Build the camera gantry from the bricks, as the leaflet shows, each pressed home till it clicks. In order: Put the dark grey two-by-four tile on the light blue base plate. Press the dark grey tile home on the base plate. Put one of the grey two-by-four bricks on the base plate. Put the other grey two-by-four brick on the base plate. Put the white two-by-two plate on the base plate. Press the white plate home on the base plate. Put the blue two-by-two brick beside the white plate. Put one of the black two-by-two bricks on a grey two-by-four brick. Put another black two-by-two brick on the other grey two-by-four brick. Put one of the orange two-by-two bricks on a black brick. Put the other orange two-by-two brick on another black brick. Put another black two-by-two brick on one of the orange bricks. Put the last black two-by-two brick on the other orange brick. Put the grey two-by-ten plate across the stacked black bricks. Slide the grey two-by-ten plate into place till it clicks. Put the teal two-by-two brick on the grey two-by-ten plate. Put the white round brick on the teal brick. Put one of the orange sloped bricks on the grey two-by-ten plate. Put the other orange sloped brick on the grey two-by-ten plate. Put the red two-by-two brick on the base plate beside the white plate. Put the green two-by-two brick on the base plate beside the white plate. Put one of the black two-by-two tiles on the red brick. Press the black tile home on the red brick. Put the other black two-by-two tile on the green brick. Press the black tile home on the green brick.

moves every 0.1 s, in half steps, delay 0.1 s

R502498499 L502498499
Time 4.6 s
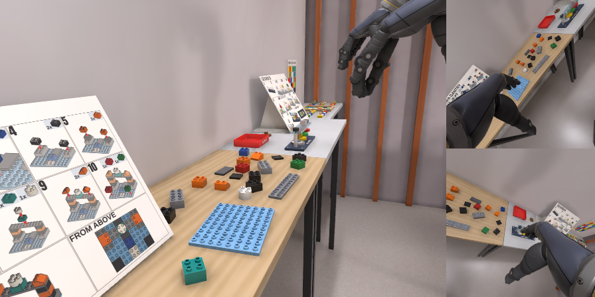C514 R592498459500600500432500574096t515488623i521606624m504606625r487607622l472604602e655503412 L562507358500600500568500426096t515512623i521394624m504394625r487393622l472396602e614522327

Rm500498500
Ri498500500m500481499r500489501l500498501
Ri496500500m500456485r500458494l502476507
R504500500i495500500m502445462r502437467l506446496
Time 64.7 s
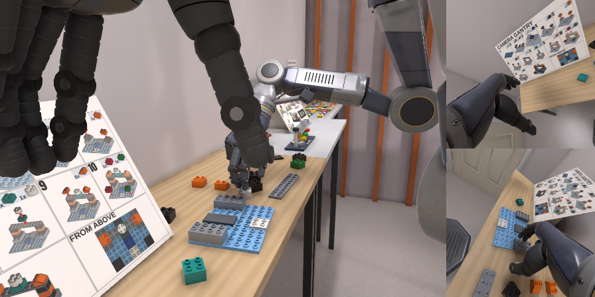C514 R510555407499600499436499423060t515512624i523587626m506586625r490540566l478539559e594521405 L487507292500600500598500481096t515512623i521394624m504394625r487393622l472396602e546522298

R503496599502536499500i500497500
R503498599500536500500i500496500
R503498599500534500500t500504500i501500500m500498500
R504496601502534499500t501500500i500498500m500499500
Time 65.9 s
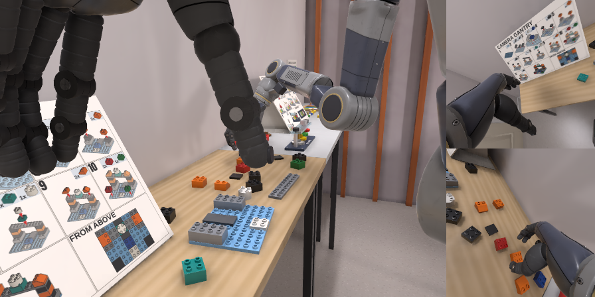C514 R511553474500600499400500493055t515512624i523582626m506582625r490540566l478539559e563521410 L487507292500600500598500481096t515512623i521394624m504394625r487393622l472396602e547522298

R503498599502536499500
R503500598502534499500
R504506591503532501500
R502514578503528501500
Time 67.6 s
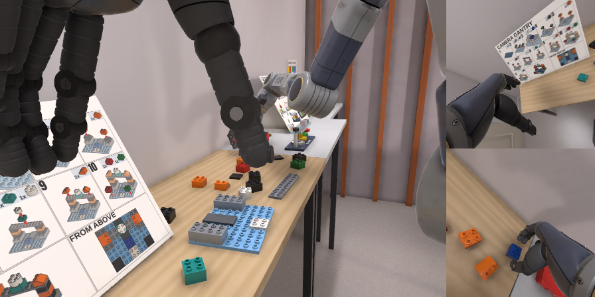C514 R512564506500600500405500530047t515516624i523579626m506578625r490540566l478539559e549514426 L487507292500600500598500481096t515512623i521394624m504394625r487393622l472396602e546522298

R502516499t500501500i500498500m500499500r500501500
Rt500504500i500497500m500497500
Rt500499500i500499500m500499500r500500501
R501498497t500499500
Ri500501500m500501500
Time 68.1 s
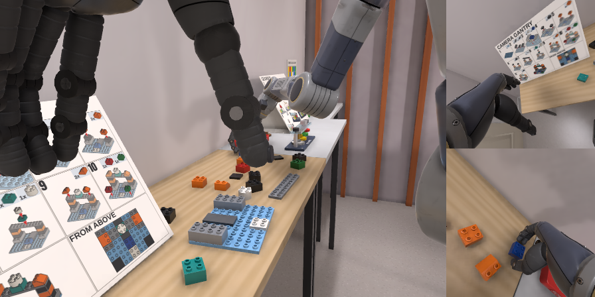C514 R512567506500600500405500530043t515518624i523576625m506576625r490540566l478539559e550515426 L487507292500600500598500481096t515512623i521394624m504394625r487393622l472396602e546522298

hold
Rt500505500i500495500m500495500
Ri500495500m500495500
Ri500495500m500495500
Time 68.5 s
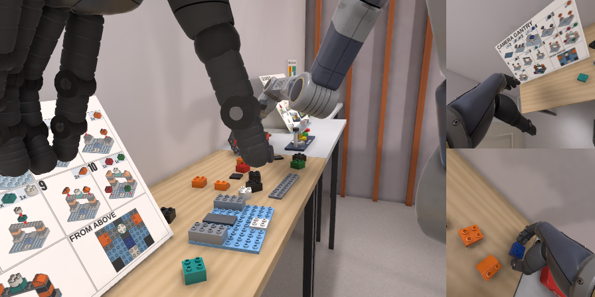C514 R512567506500600500405500530039t515519624i523574625m506574625r490540566l478539559e550515426 L487507292500600500598500481096t515512623i521394624m504394625r487393622l472396602e546522298

Rt500504500i500495500m500495500
Ri500495500m500495500
Rt500503500i500495500m500495500
Rt500499500i500495500m500495500
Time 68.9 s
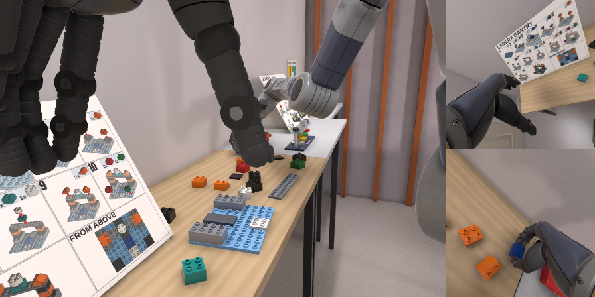C514 R512567506500600500405500530030t515523624i523568625m506568625r490540566l478539559e550515426 L487507292500600500598500481096t515512623i521394624m504394625r487393622l472396602e546522298

Rt500506499i500497499m500498499
Rt501521495i499492498m500493497r500500497l501501498
Rt503534488i498487495m499488494
R502486499t504534487i498484495m499485494r500500497l501501497
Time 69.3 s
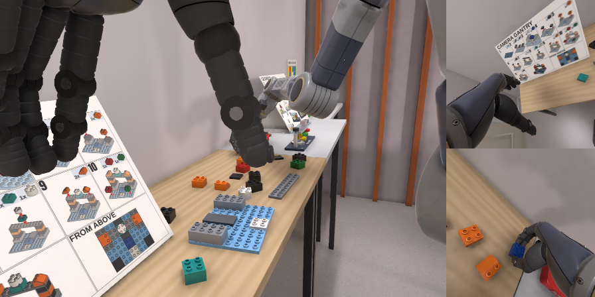C514 R512567506500600500405500530026t515525624i524566625m506567625r490540565l479539558e549515426 L487507292500600500598500481096t515512623i521394624m504394625r487393622l472396602e546522298

R502466499t504534487i498482494m499483493r500500497
R500442491501496502500r500500497l500500498e488496497
R499422478501492502500r500500497l500500498
R499428454500484500500r500500497l500500498
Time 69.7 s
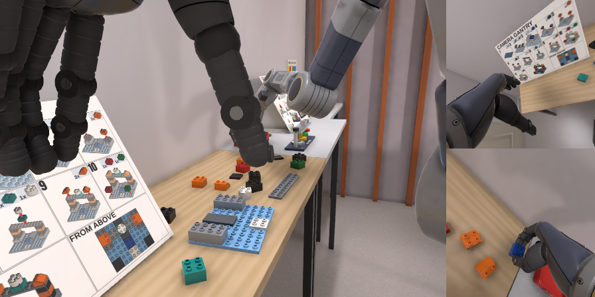C514 R511557504499600500404499528025t515526624i524566625m506567625r490540561l479540555e548514426 L487507292500600500598500481096t515512623i521394624m504394625r487393622l472396602e546522298

R497450425499474498500
R495474406499468498500r500501497l500501498
R494494400498464501500
R495504397498462501500
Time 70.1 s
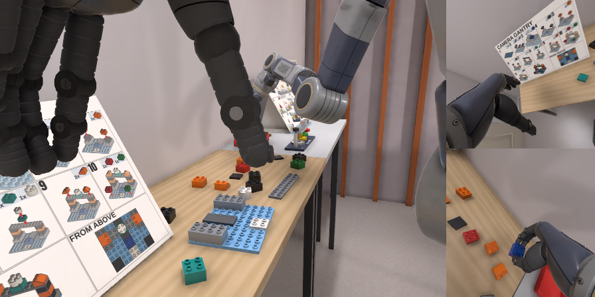C514 R510548488500600501400500508025t515526624i524566625m506566625r490541558l479541553e551517419 L487507292500600500598500481096t515512623i521394624m504394625r487393622l472396602e546522298

R495508397500464500500r499501499l500501499
R494508400498464501500
R494508400497462499500
R494508400498464501500r500501499l500500499
